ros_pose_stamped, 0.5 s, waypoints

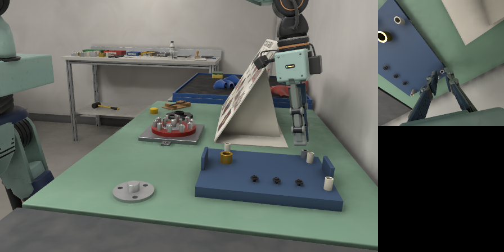R 767 15 924, 18 -7 -98, 35 94 -1, 22. Base. Camera 623 -681 1137, -14 95 -29, 99 15 2
pose: {position: {x: 0.7674, y: 0.0148, z: 0.9240}, orientation: {x: 0.176, y: 0.979, z: -0.020, w: 0.096}}
gripper: {position: 0.0218}
base: {forward: 0.0000, left: 0.0000, turn_left: 0.000}

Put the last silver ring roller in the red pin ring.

pose: {position: {x: 0.7697, y: 0.0143, z: 0.8990}, orientation: {x: 0.144, y: 0.984, z: -0.014, w: 0.104}}
